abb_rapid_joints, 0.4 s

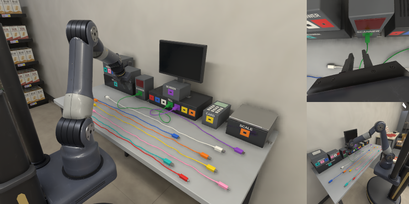R joints -32 30 84 -13 39 26, 544 270 105, 46 12 -88, 26 -96 1, 28. Torso joints 437. Base. Camera -187 -618 551, 67 60 -44, 67 -74 0
MoveAbsJ [-32.5,30.5,84.5,-13.5,38.5,25.7], vmax, fine, tool0;
g_MoveTo 27.8;
Set_torso [436.7];
Set_base [0.0,0.0,0.0];

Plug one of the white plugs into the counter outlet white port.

MoveAbsJ [-33.4,29.4,85.7,6.4,37.4,-12.6], vmax, fine, tool0;
Set_base [0.2,0.0,0.0];
